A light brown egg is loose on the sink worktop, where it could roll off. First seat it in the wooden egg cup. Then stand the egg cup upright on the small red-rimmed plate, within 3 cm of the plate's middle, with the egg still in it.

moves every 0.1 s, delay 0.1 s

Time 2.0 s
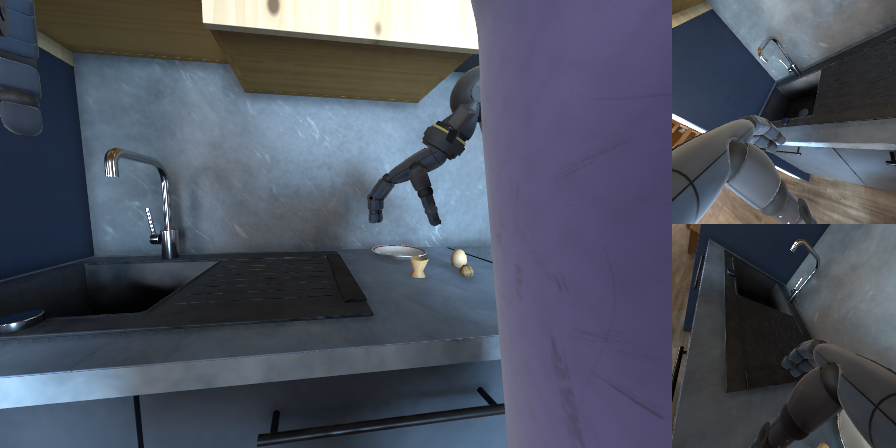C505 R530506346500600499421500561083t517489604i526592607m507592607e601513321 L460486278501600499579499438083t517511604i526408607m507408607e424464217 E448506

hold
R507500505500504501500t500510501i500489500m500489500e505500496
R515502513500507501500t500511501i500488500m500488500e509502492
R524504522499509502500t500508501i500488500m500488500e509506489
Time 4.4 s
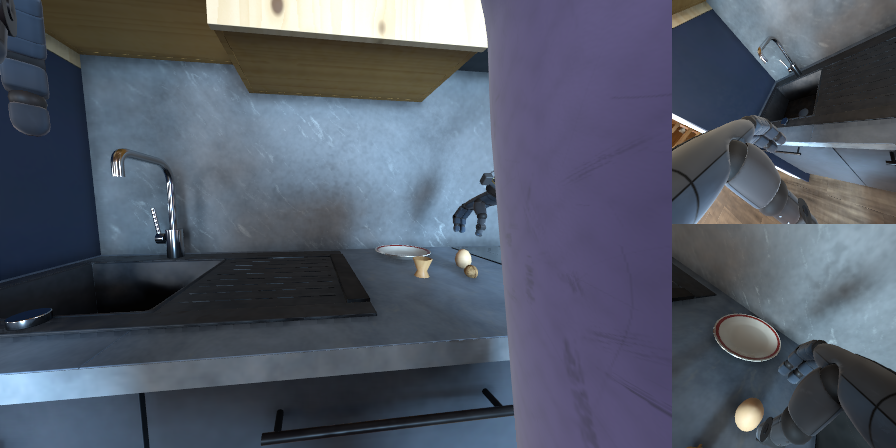C505 R598521409483598497486500599059t517502606i526577607m507577607e606505320 L461486279501600499578499437083t517511604i526408607m507408607e424464218 E448506

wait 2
R500498498
R500497497
R500497496
R500497497
hold
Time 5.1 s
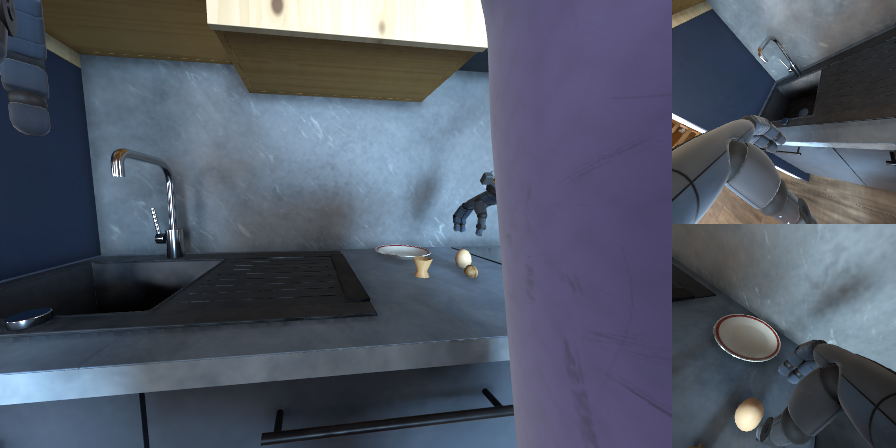C505 R598521409483598498486500599059t517502606i526577607m507577607e607506320 L461486279501600499578499437083t517511604i526408607m507408607e424464218 E448506

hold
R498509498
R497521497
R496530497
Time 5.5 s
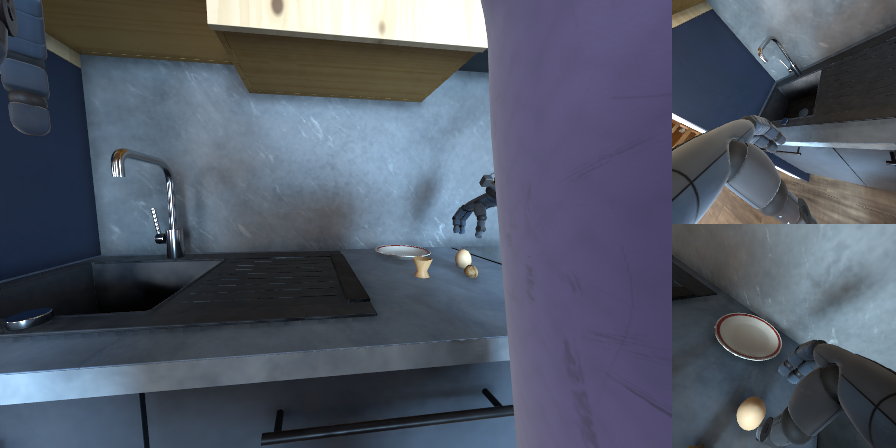C505 R597525409483598497486500599059t517502606i526577607m507577607e606508319 L461486279501600499578499437083t517511604i526408607m507408607e424464218 E448506

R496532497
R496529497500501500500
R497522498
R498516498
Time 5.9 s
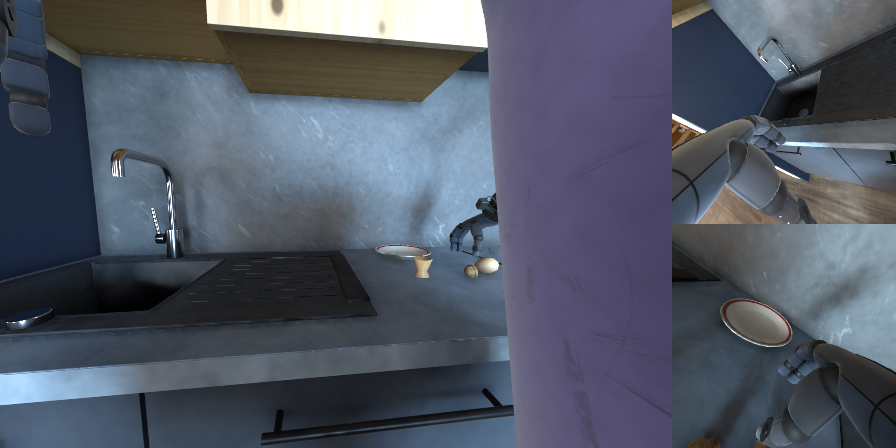C505 R595537408483598497486500599059t517502606i526577607m507577607e606514317 L461486279501600499578499437083t517511604i526408607m507408607e424464218 E448506

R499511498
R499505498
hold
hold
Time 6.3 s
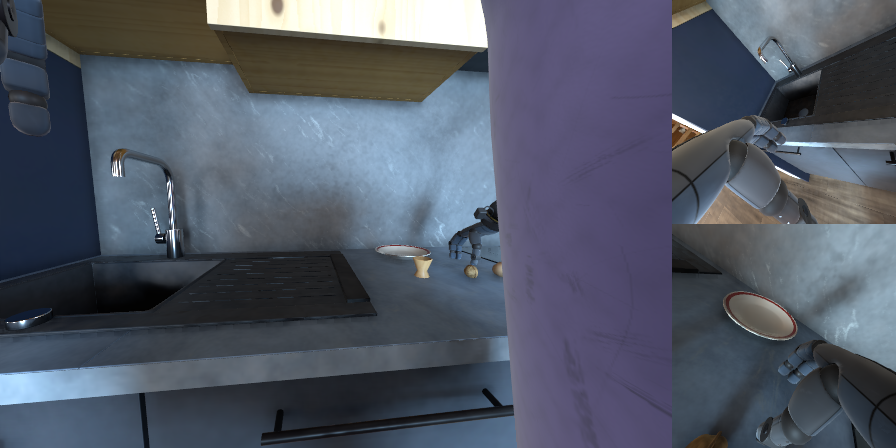C505 R594541408483598497486500599059t517502606i526577607m507577607e605516315 L461486279501600499578499437083t517511604i526408607m507408607e424464218 E448506

hold
R500494498500502498500
R501490498500505496500
R501486497499507493500
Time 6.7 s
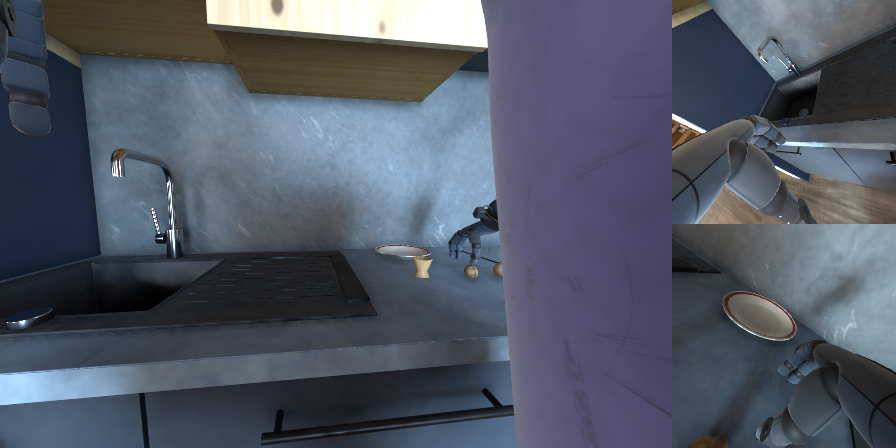C505 R595540408485599498490501599059t517502606i526577607m507577607e605516315 L461486279501600499578499437083t517511604i526408607m507408607e424464218 E448506

R500483497498510491500
R501479496497512489500
R503477494497512489500
R505477490497512488500
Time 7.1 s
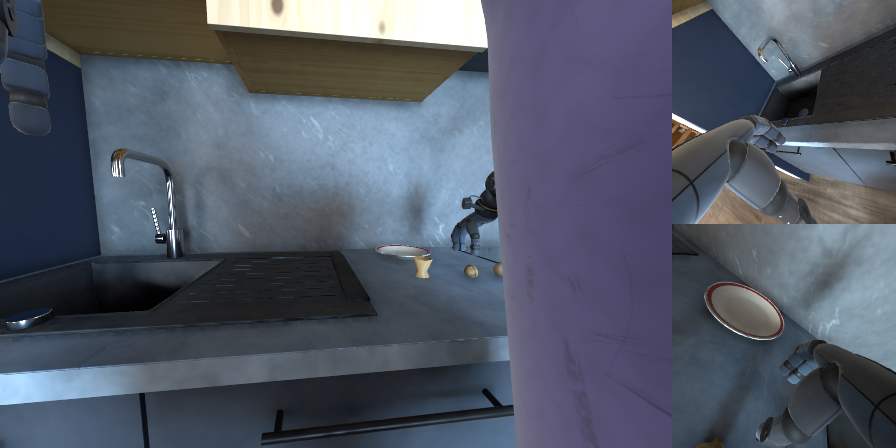C505 R596532407500600495506505600059t517502606i526577607m507577607e607512317 L461486279501600499578499437083t517511604i526408607m507408607e424464218 E448506

R506478486497513488500
R508481483497514487500
R510485482497514487500
R510490482497514487500
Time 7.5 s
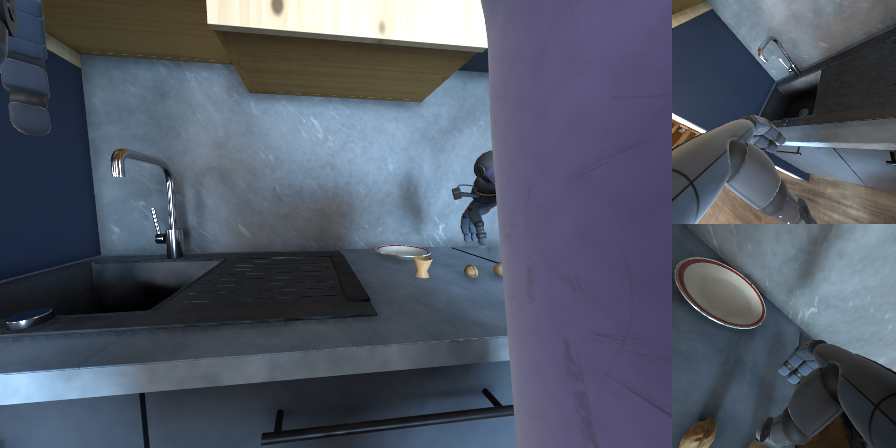C505 R600525400517598489527506596059t517502606i526577607m507577607e608508317 L461486279501600499578499437083t517511604i526408607m507408607e424464218 E448506

R510494483496514488500
R509497484496513488500
R507497486497513488500
R506498489498512489500
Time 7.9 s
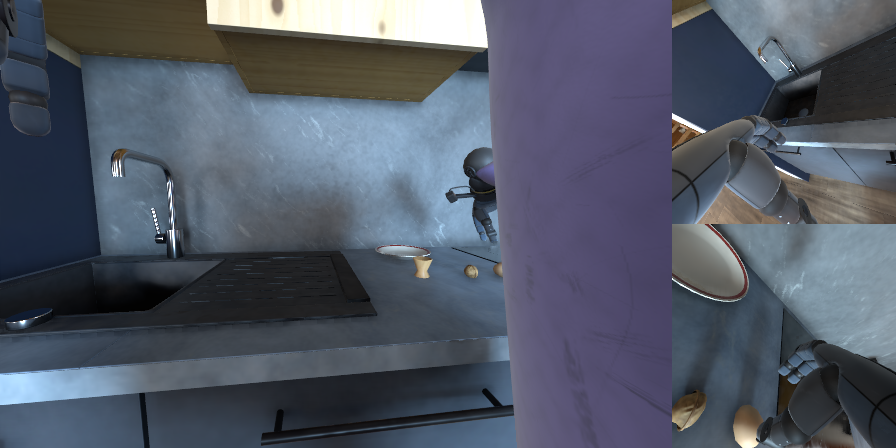C505 R604523395530593480545505589059t517502606i526577607m507577607e609506317 L461486279501600499578499437083t517511604i526408607m507408607e424464218 E448506

R505498491497511490500
R504499493497510491500
R502498495498508493500
R501499496
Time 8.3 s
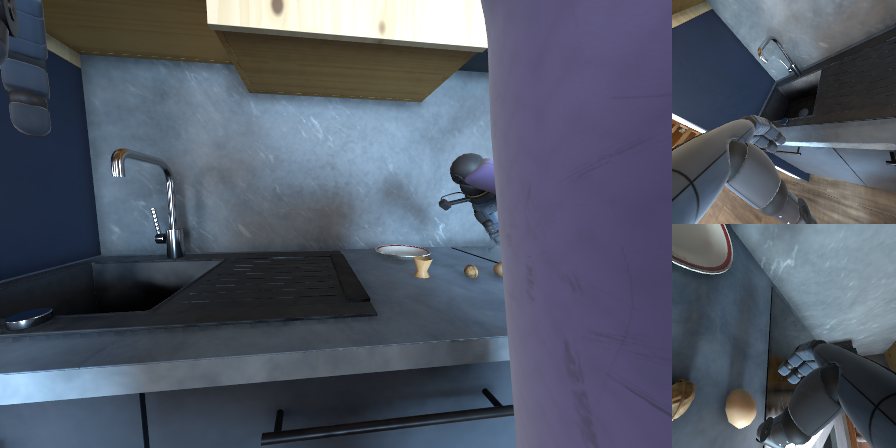C505 R606523391540587471559500580059t517502606i526577607m507577607e608502320 L461486279501600499578499437083t517511604i526408607m507408607e424464218 E448506

R501498497500501499500
hold
hold
hold
R503509496500502500500
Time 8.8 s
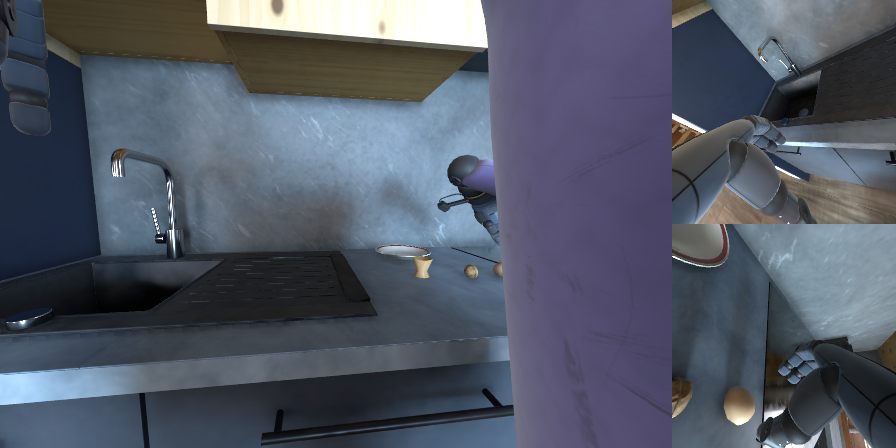C505 R606523391540587470560499580059t517502606i526577607m507577607e608501320 L461486279501600499578499437083t517511604i526408607m507408607e424464218 E448506

R507519494500505500500
R509527494500507501500
R508529494500508501500e500507497
R506527494500508500500
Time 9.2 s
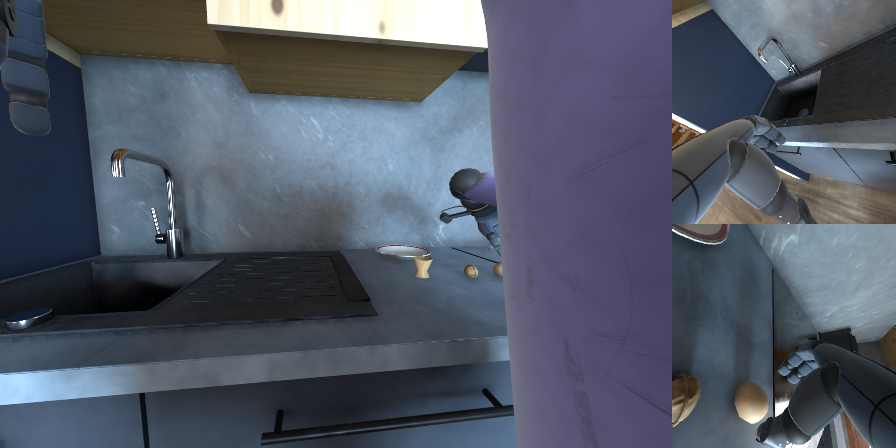C505 R609534389537587466567500574059t517502606i526577607m507577607e609505318 L461486279501600499578499437083t517511604i526408607m507408607e424464218 E448506

R505522495500508500500
R503515497500506501500
R502510497500504500500
R501504497
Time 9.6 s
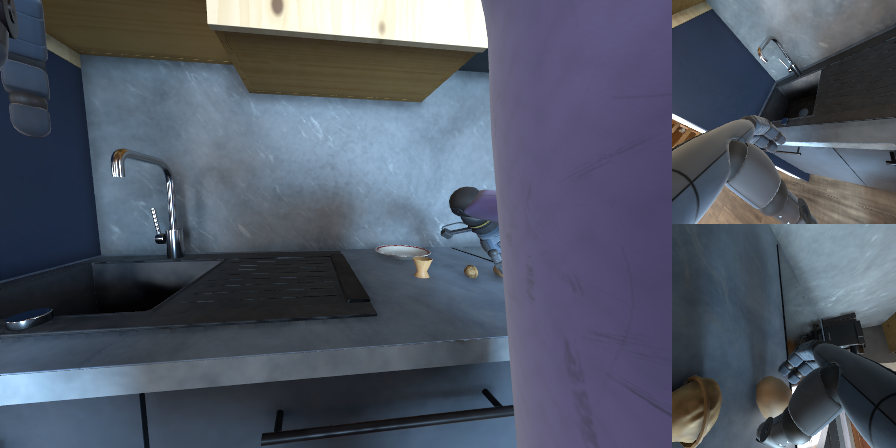C505 R610542388534587463574500568059t517502606i526577607m507577607e608507318 L461486279501600499578499437083t517511604i526408607m507408607e424464218 E448506

R501500498
hold
hold
R500498498t500505500i500495500m500495500
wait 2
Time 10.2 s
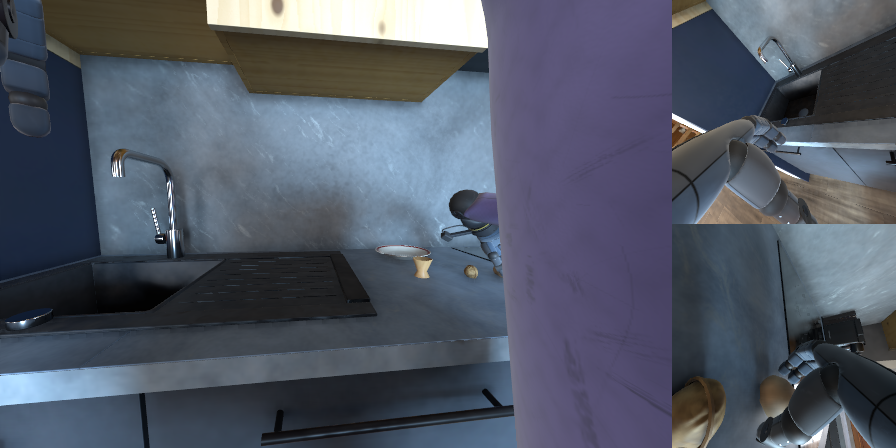C505 R610542388534586463574500567055t517504606i526575607m507575607e608508318 L461486279501600499578499437083t517511604i526408607m507408607e424464218 E448506

Rt500504500i500495500m500495500
Rt500504500i500495500m500495500
Rt500504500i500495500m500495500
Rt500504500i500495500m500495500
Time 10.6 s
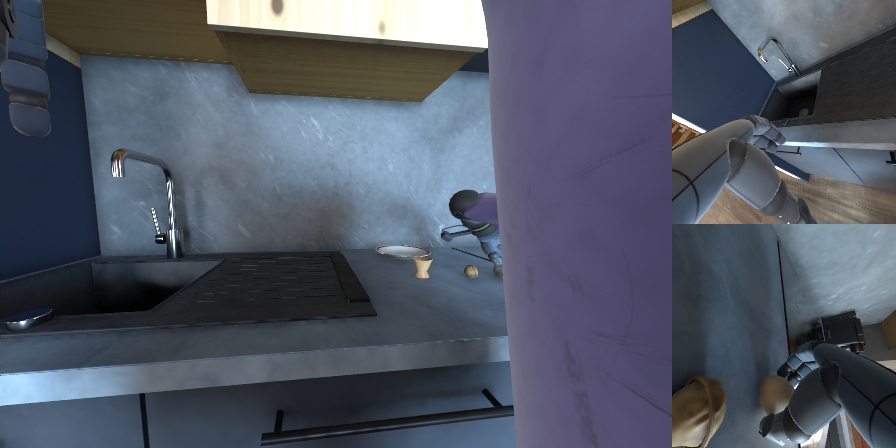C505 R610542388534586463574500567046t517509606i526570607m507570607e608508318 L461486279501600499578499437083t517511604i526408607m507408607e424464218 E448506

Rt500504500i500495500m500495500
Rt500504500i500494500m500494500
Rt500499500i500494500m500494500
Rt500501500i500499500m500499500
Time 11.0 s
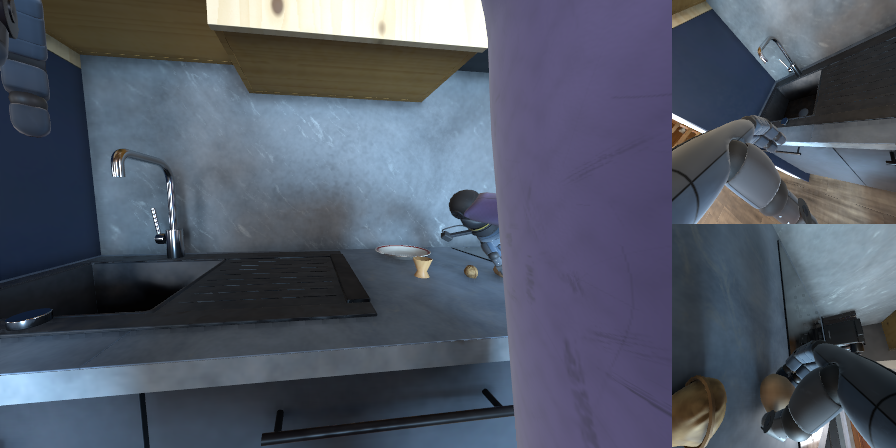C505 R610543388534586463574500567037t517511606i526565607m507565607e608508318 L461486279501600499578499437083t517511604i526408607m507408607e424464218 E448506

Rt500506499i500498499m500499499
Rt501512499i500496498m500499499
Rt501512499i500494498m500498499
Rt500512499i500492498m500495499
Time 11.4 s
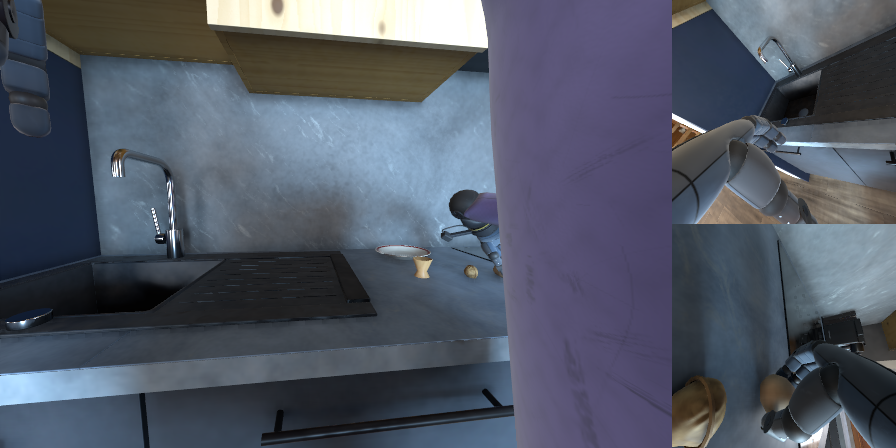C505 R610543388534586463574500567036t517512606i526564607m507564607e608508318 L461486279501600499578499437083t517511604i526408607m507408607e424464218 E448506

R500495498
R499492498501500501500
R498488499502500502500
R498486498504500504500
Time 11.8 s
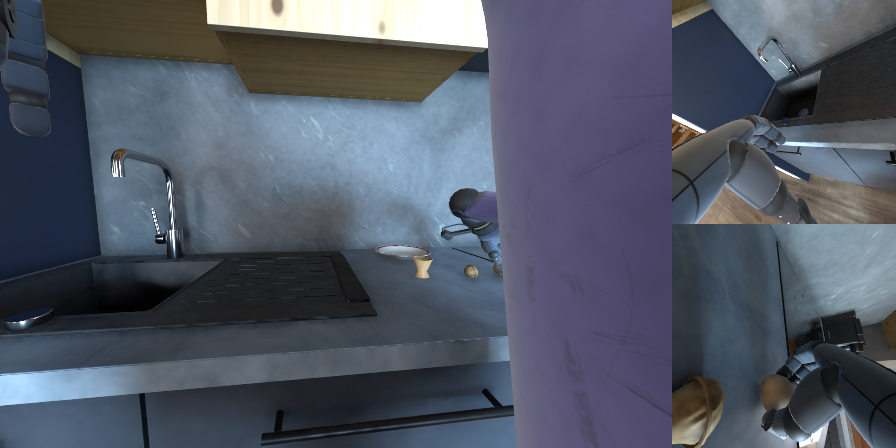C505 R610541387533587463574500567036t517513606i526564607m507564607e608507318 L461486279501600499578499437083t517511604i526408607m507408607e424464218 E448506

R497483498507500506500
R497481498509500508500
R496479498511500510500
R494477497512500511500
